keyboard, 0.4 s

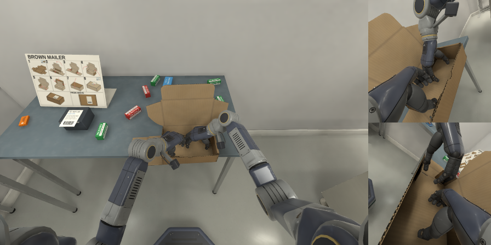R 64 674 412, -1 100 1, -99 -1 14, 77, tips 15 -1 124, 22 91 125, 5 90 124, -12 92 122, -28 94 107. L -29 620 364, 11 98 15, -59 18 -79, 42, tips 13 -20 124, 21 -77 125, 4 -77 126, -12 -78 122, -27 -80 110. Base. Head 0 50. Camera 691, 0 76 64, 100 0 0

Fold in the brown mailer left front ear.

R> x3 L> a25 r43 w34 z5 thumb 0 2 0
